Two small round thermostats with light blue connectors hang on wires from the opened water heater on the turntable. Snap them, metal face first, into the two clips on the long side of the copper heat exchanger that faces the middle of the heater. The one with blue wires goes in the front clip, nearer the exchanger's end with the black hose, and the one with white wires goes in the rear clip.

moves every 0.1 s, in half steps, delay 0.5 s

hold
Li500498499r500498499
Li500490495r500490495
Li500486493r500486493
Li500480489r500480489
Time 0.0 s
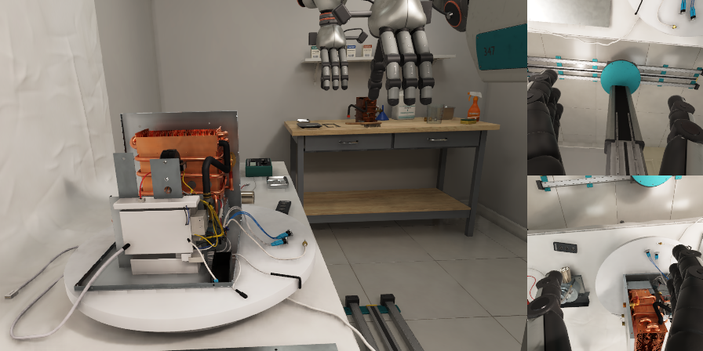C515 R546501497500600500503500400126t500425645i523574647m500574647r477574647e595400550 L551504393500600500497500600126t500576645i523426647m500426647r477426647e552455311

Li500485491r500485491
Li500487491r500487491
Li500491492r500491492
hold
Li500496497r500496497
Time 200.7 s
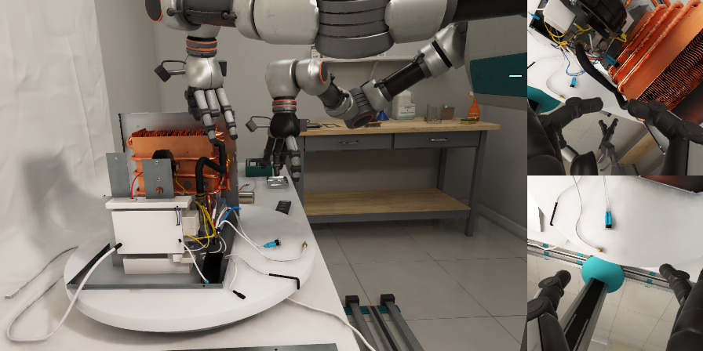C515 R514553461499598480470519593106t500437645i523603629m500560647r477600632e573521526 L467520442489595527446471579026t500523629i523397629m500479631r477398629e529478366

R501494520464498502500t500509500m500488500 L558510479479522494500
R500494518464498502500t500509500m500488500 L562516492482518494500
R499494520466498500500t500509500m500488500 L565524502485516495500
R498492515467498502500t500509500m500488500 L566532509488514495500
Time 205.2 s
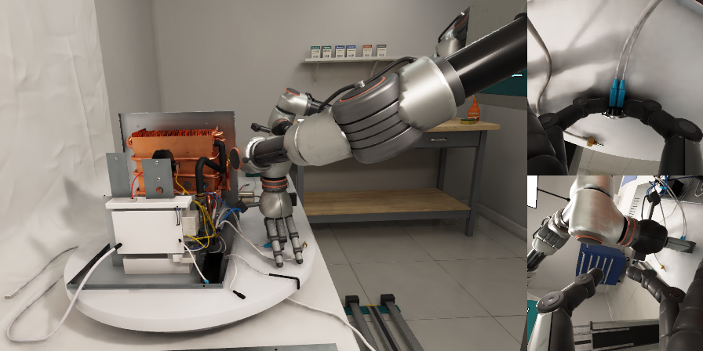C515 R514544477499526404461589525026t500477645i523600631m500521647r477600631e600534544 L506597446500600500473500596013t500517629i523397629m500486631r477398629e541513375

Lr500506505
Lr500506505
L498502501t500496498m500507497r500508506
L498496501t500494498i500507505m500509496
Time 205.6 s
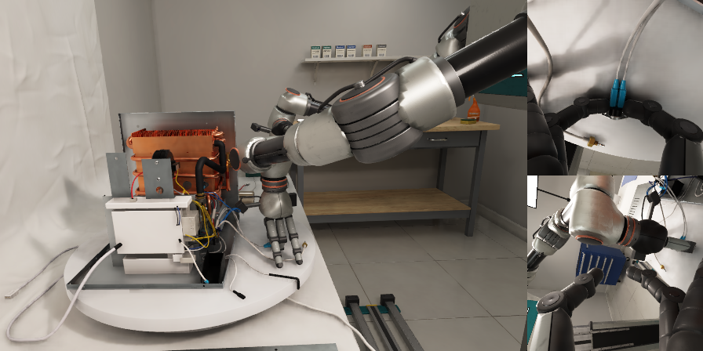C515 R514544477499526404461589525026t500477645i523600631m500521647r477600631e600534544 L506597446500600500473500596012t500517628i523401632m500487630r477401632e541513376

L498488501i500507505r500507505
L498484501m500510495
L500480500506500500500i500504502r500503502
L502478499511502504500t500494497i500503502r500502501
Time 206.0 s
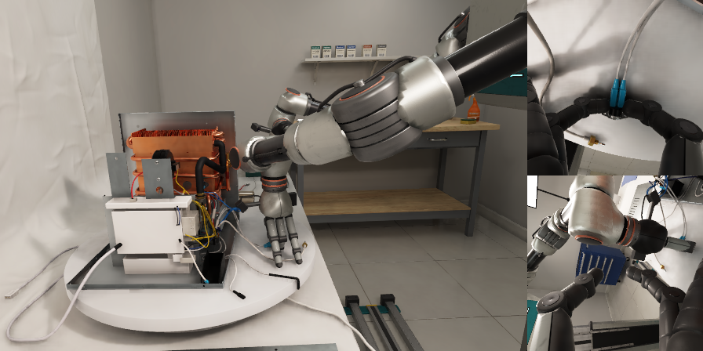C515 R514544477499526404461589525026t500477645i523600631m500521647r477600631e600534544 L506596446500600499473501596012t500517628i523404635m500488630r477403634e541512376

L503474497515504505500i500503502r500502501
L506470495520504504500i500504502r500502501
L509468495524504506500i500502501r500503502
L513464494528504508500
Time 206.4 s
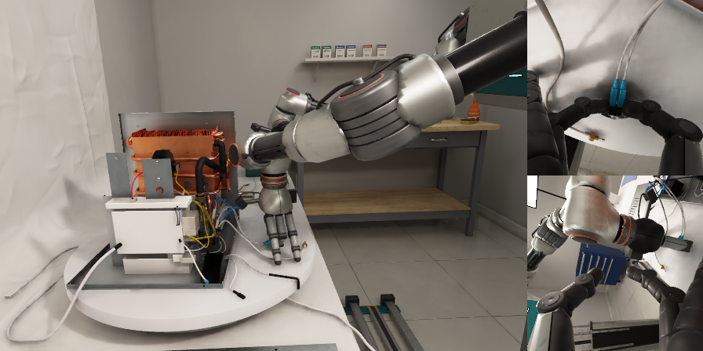C515 R514544477499526404461589525026t500477645i523600631m500521647r477600631e600534544 L506594446500600500473500596010t500516628i523410639m500488630r477410639e540511375

L516462491531504508500i500502501r500503502e515512420
L515464493532506509500r500501500
L512466495533506511500
L510470496536506511500
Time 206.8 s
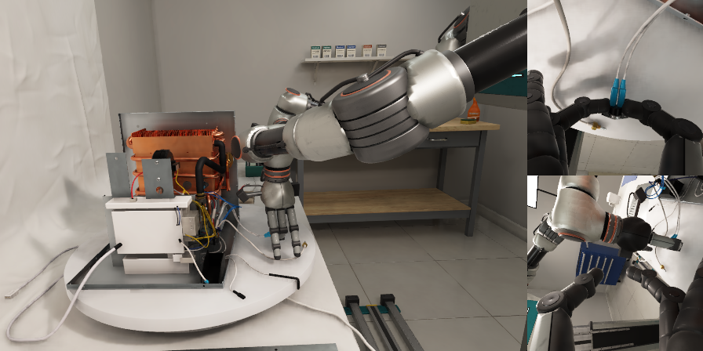C515 R514544477499526404461589525026t500477645i523600631m500521647r477600631e600534544 L507588446497599510475489596010t500516628i523414642m500488630r477413641e539511365

L510472496535506510500i500502501r500503501
R501504489 L510472496535506510500
R500506479 L510472496536506511500r500505502
R500506473 L510474496536506511500i500502500r500505502
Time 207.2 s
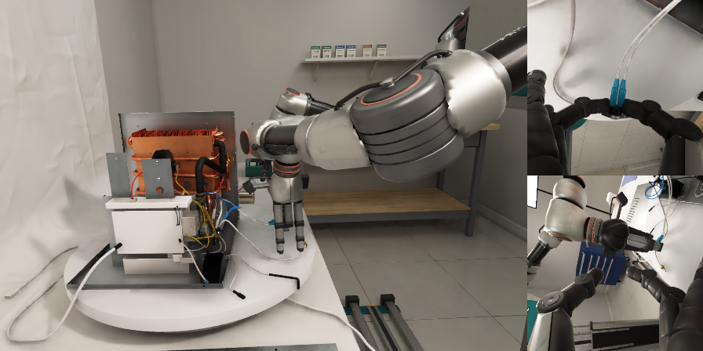C515 R514544477499526404461589525026t500477645i523600631m500521647r477600631e600534544 L510580445491594532481467592010t500516628i523416643m500488630r477416643e542513349

R499506474 L510476496535508510500
R500508476 L509476498535506510500i500502501r500502501
R500508476 L510478499536506511500
R500506476 L508480501536506511500
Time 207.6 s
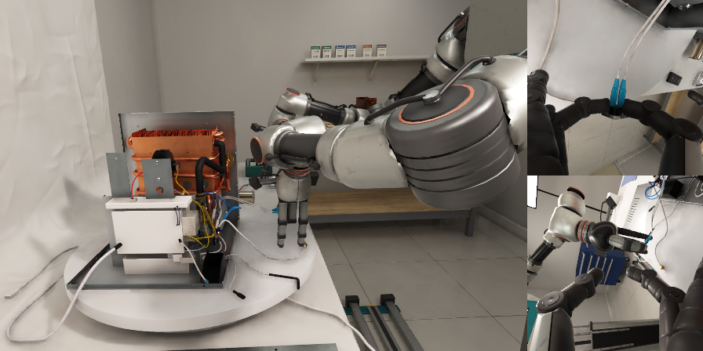C515 R514545476499526404461589525026t500477645i523600631m500521647r477600631e600534543 L512573445486582556488443581010t500516628i523418644m500488630r477418643e548516335

R500506476 L507480499536506511500
R500508476 L506482498536506511500
R499508474 L507486499536506511500
R499506474 L507488502536504511500
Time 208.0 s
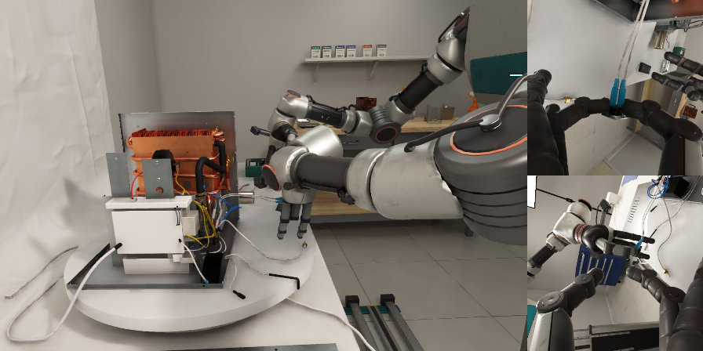C515 R514546470499526404461589525026t500477645i523600631m500521647r477600631e599536541 L514567445483563575497423564010t500516628i523420644m500488630r477422645e557520325

R500506476 L506488500536504511500
R500506476 L506490500536506511500
R500506479 L507492502536506511500
R499504487 L507494502536504511500
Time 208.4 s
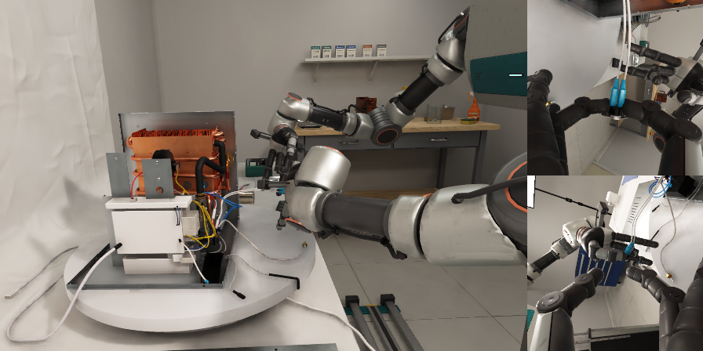C515 R514548465499526404461589525026t500477645i523600631m500521647r477600631e599537538 L516561445483540590507409542010t500516628i523421645m500488630r477422645e569531322

R500502494 L504496502536504511500
L503498503535506510500
L503500503532506509500
L501500502521502506500
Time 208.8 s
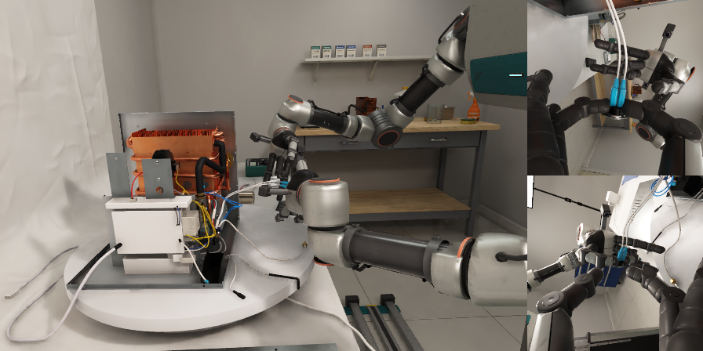C515 R514549459499526404461589525026t500477645i523600631m500521647r477600631e598538536 L517558444485514598516403517010t500516628i523421645m500488630r477422645e585546330

hold
hold
L500500500500500500500
R499500498
